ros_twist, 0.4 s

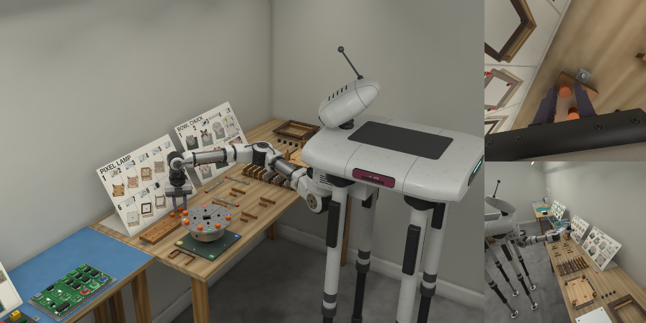R 831 146 896, 0 -1 -100, -74 -68 1, 30. Base. Camera -488 1559 2063, 51 -73 -45, -82 -57 -2

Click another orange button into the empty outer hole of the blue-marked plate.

twist: {linear: {x: 0.000, y: 0.000, z: 0.000}, angular: {x: 0.00, y: 0.00, z: 0.00}}
gripper: {position: 0.000}
cmd_vel: {linear: {x: 0.000, y: 0.000}, angular: {z: 0.000}}
